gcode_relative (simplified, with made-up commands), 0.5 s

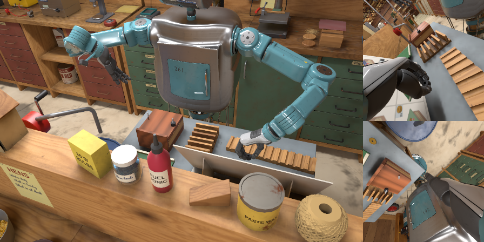R 335 -163 285, -19 93 -31, -46 -37 -81, 29, tips 55 104 74, 27 144 97, 4 153 102. L 435 339 74, 0 1 -100, -13 99 1, 13, tips 16 -33 123, 23 -62 125, 6 -61 125. Base. Camera 1152 414 835, -70 -32 -64, -37 93 -6

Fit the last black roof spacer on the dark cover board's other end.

T1 G91 G1 X0.0 Y0.0 Z0.0 A0.0 B0.0 C0.0 S29.7
T2 G91 G1 X-17.0 Y-112.6 Z27.2 A0.0 B0.0 C0.0 S0.0
